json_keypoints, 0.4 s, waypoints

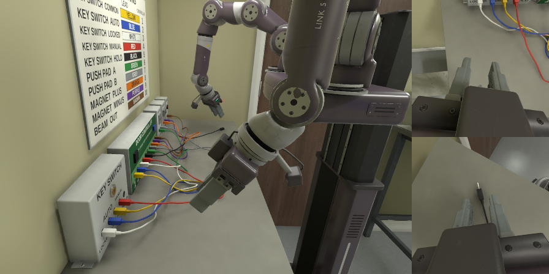R 274 -444 98, -46 -36 -81, -63 77 1, 29. L 355 375 170, 55 -16 -82, -26 -96 1, 31. Base. Camera 364 727 419, -2 -93 -36, -100 1 4
{"right": {"points": [328.6, -399.8, 195.4, 289.1, -462.5, 97.8, 258.2, -424.6, 98.3]}, "left": {"points": [289.6, 393.9, 268.3, 348.8, 350.2, 170.2, 362.2, 399.2, 169.6]}, "base": [0.0, 0.0, 0.000]}

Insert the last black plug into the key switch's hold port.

{"right": {"points": [308.0, -415.2, 120.4, 273.8, -481.0, 23.0, 240.2, -445.4, 23.0]}, "left": {"points": [289.7, 394.5, 268.0, 348.9, 350.7, 169.9, 362.3, 399.7, 169.2]}}
